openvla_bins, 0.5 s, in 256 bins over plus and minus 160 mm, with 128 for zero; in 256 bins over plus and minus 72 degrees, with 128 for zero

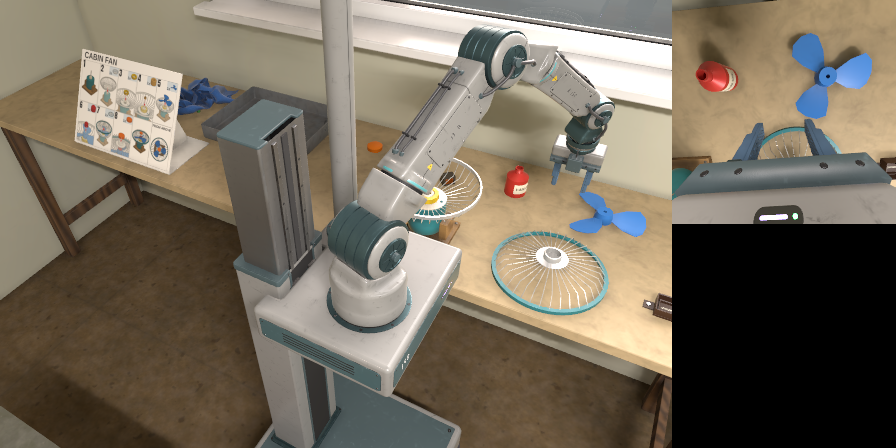R 567 -100 1345, 11 65 75, 87 30 -38, 58. Base. Camera 1753, -5 -75 -66

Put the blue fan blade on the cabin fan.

206 157 161 131 126 124 134 128 128 128
